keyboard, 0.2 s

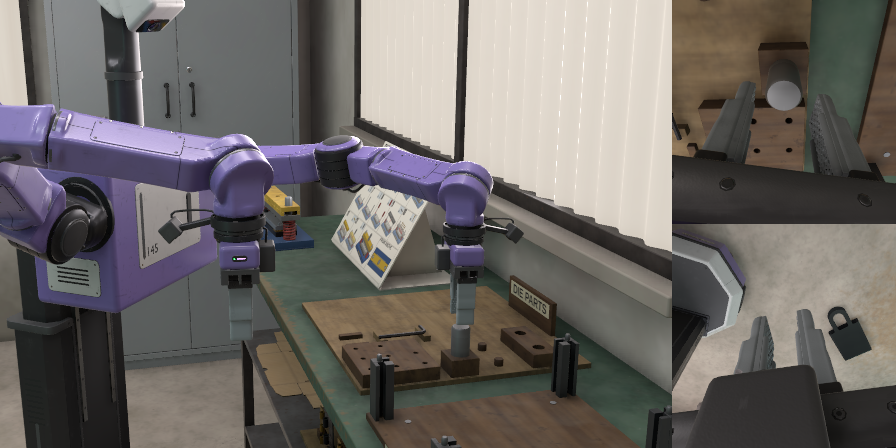R -127 416 1079, 0 100 0, 13 0 -99, 22. L 210 507 1378, 0 100 0, 5 0 -100, 45. Base. Camera 1404, 0 25 97, 100 0 0

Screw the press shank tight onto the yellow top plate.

L> a1 f11
